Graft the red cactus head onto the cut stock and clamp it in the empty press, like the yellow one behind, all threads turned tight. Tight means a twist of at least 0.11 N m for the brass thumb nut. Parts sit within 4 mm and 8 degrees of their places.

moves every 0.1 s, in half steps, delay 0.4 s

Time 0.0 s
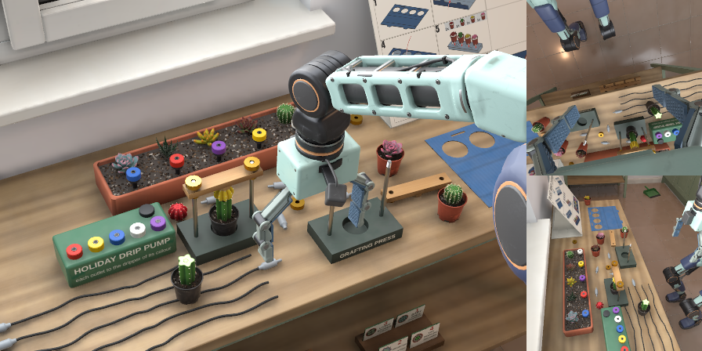C543 R526732467501600500412501453138e583629410

hold
B504498500
B513492500
B525485500
B536478500
B545473500
B550470500
B552469500
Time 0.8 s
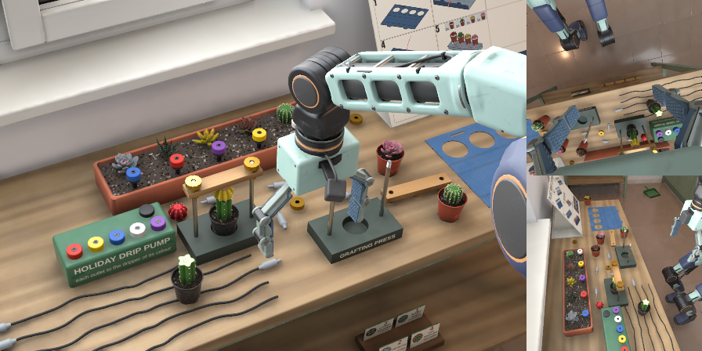C543 R526732471501600500412501453138e583629413

B550469500
B545472500
B536478500
B525486500
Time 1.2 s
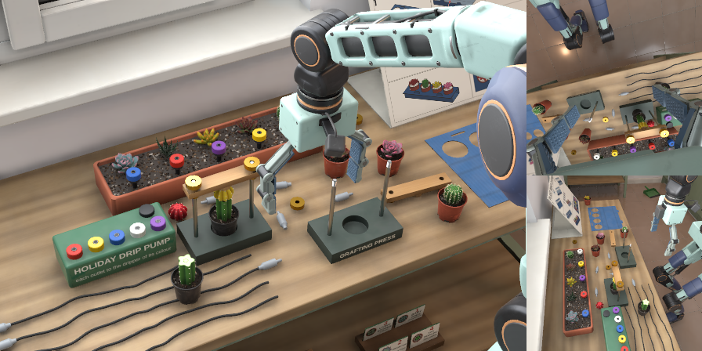C543 R527732494501600500412501453138e584629434

B513493500
hold
hold
hold
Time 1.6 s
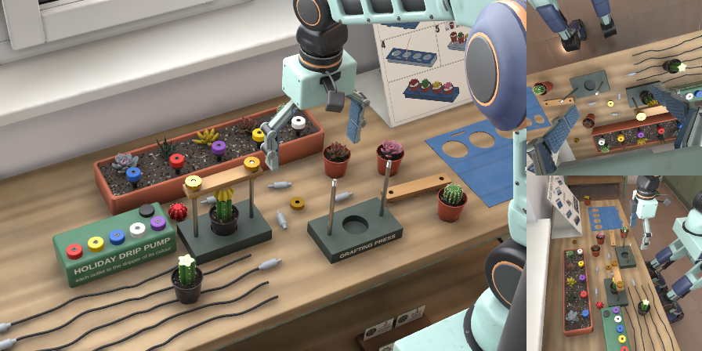C543 R528732516501600499412501453138e586629457

hold
hold
R491504496501496502460
R482508491501490502460
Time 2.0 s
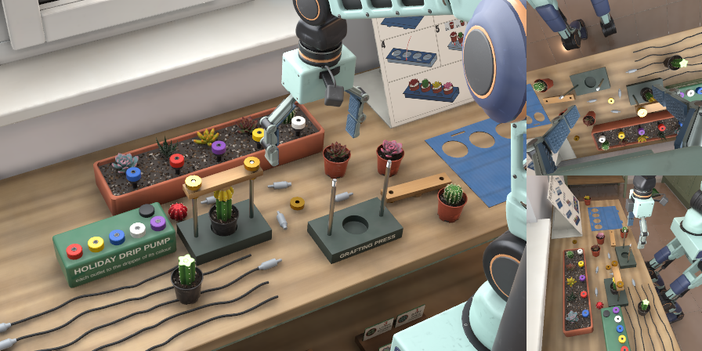C543 R528732518501600500412501453138e586629461

R466516482500480500460
R450524476500472500460
R440530470500466500464
R435530466500462500500
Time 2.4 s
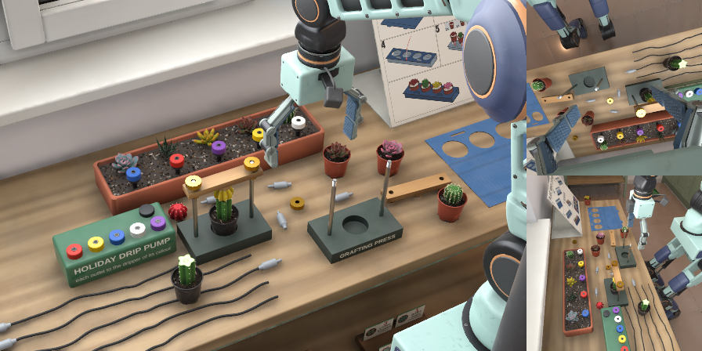C543 R527733517500600500413500451131e586629460

R433530465501462502500
R431532466501462502500
R432532468501462502500
R431532466498462501500
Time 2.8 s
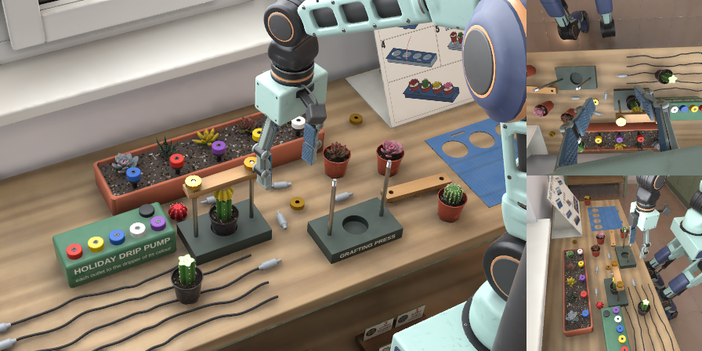C543 R516738512501600500426501433077e581630463

R435532466498462501500
R433532465501462502500
R433534465501462502500
R434536468501462502500
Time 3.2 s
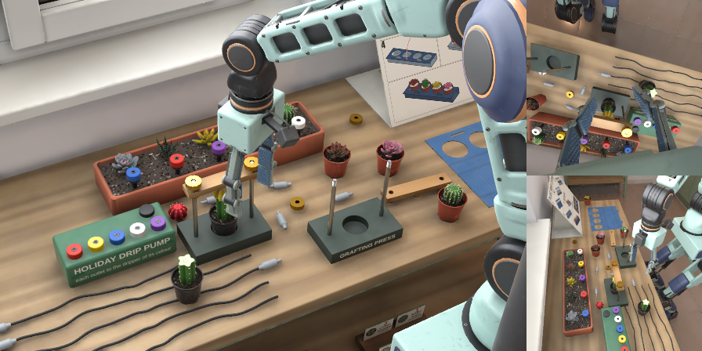C543 R502745504500600500448501415076e572634468

R441538472499466503500
R451538475498472501500
R469534482500482500500
R482528491501492502500
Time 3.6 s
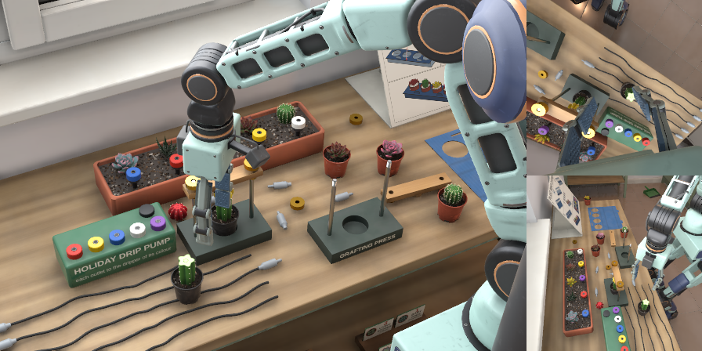C543 R487752497501600500474500403076e562639472

R494516496501496502500
hold
hold
hold
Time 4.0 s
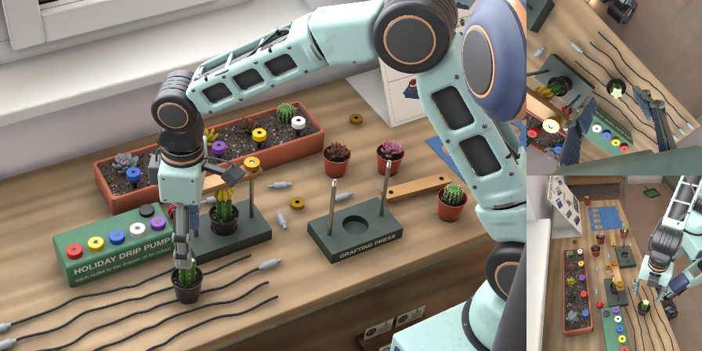C543 R478760492501600500492500400076e552645475

R500510500
R499522498
R498544496
R498560496
R499568498
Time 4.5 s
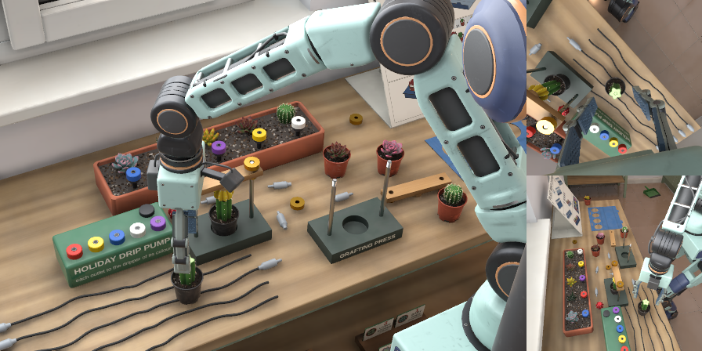C543 R478761492500600500494500400076e551646476

R500566500
R501550502
R500530500
R500512500
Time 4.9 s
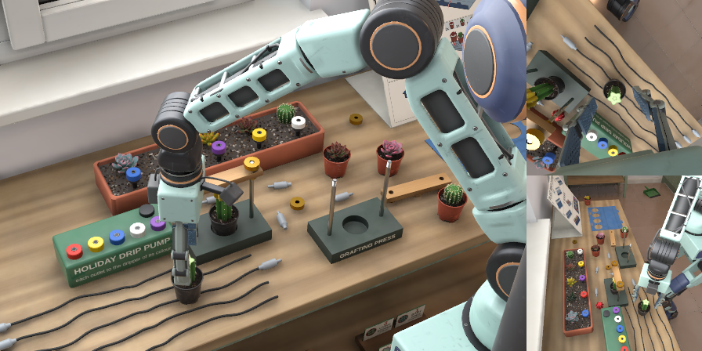C543 R477768491500600500493500400076e548649477

R502504499
hold
hold
R500500500500500500475
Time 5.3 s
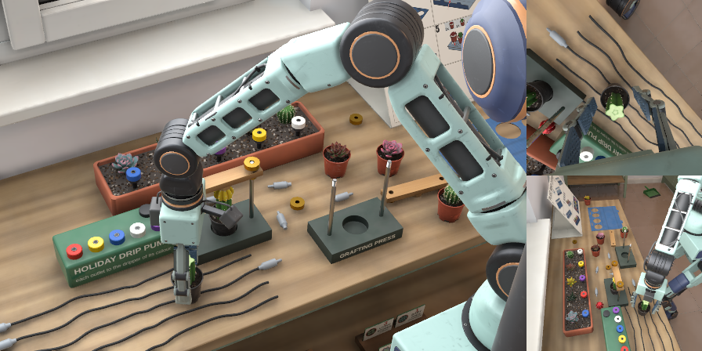C543 R477781491500600500493500400076e543654479

hold
hold
hold
hold
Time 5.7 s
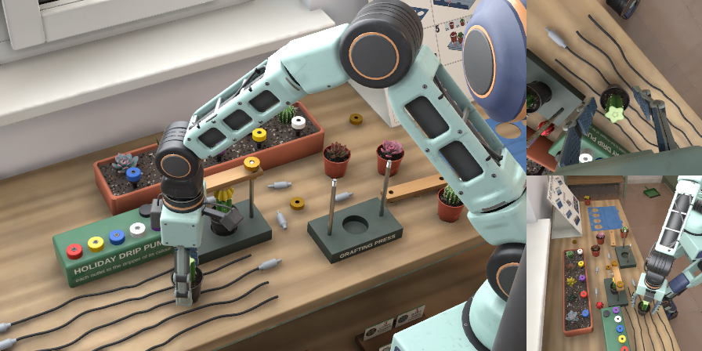C543 R477781491500600500493500400076e543654479

hold
R500500500500500500497
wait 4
R500488500
R503474501500496500500
R517454503500490500500
R536440504500486500500
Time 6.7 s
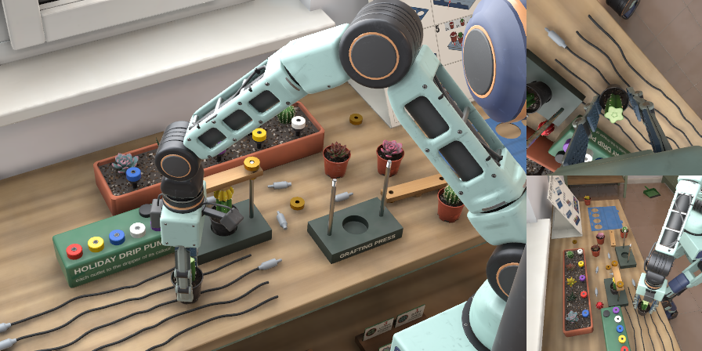C543 R477781491500600500493500400053e543654479

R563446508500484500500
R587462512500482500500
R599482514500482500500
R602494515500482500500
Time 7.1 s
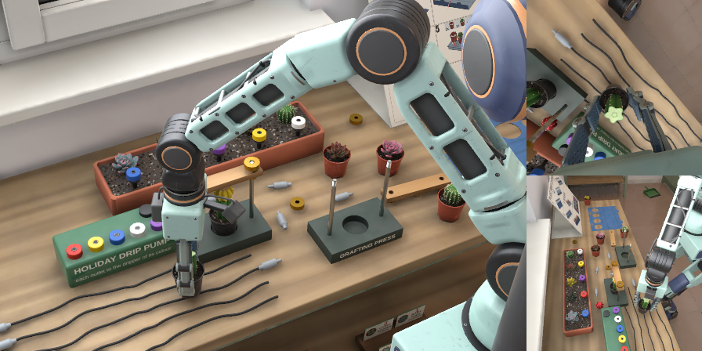C543 R479776491500600500497500400053e546651478

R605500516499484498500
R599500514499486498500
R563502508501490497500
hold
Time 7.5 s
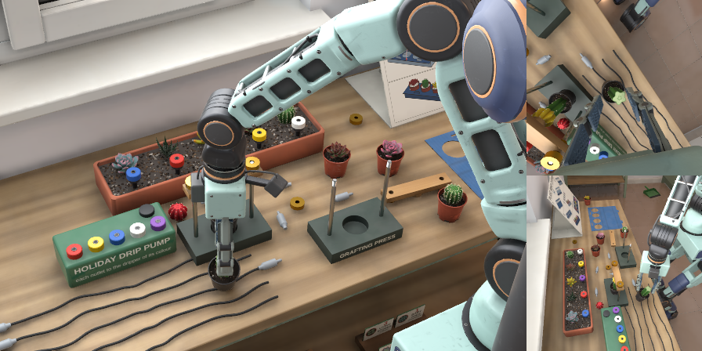C543 R496767494499600500510500400051e561641476

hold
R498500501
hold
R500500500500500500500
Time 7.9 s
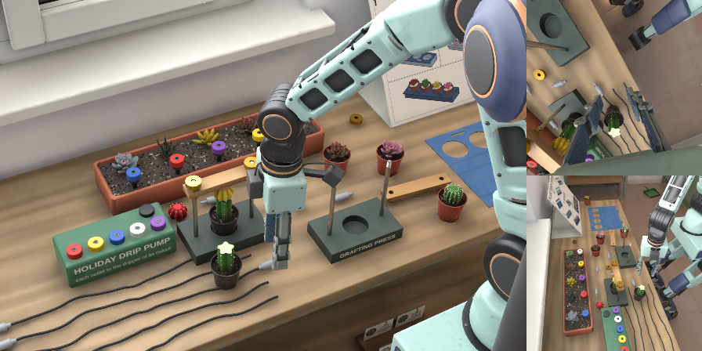C543 R514767496499600500519500402051e573635473

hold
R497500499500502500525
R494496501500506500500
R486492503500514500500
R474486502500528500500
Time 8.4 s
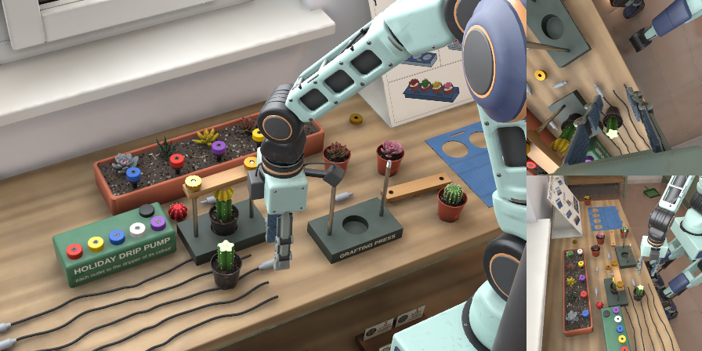C543 R515768497500600500520500402051e573635473

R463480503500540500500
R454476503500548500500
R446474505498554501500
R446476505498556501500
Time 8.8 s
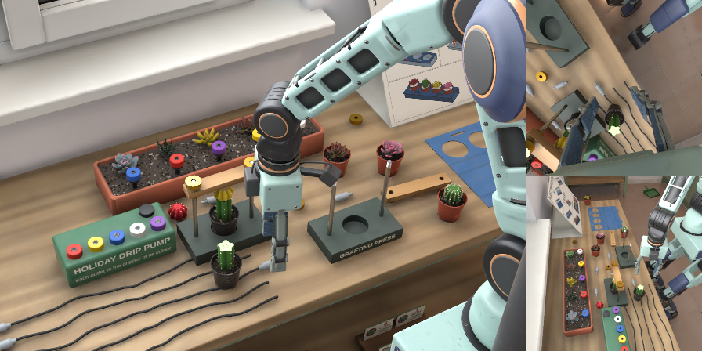C543 R513766497500600500513500401075e572635473

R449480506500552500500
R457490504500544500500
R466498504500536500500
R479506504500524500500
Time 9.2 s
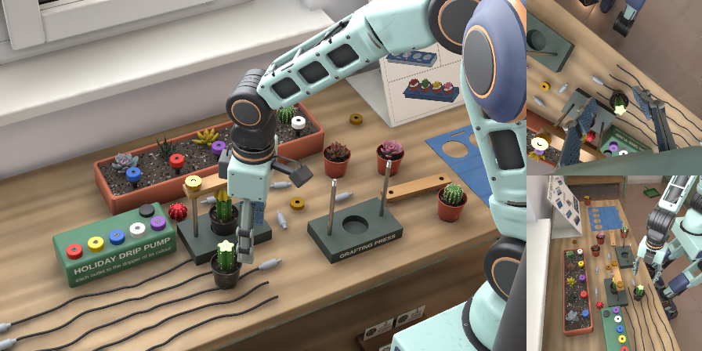C543 R502761498500600500475500403076e568636473

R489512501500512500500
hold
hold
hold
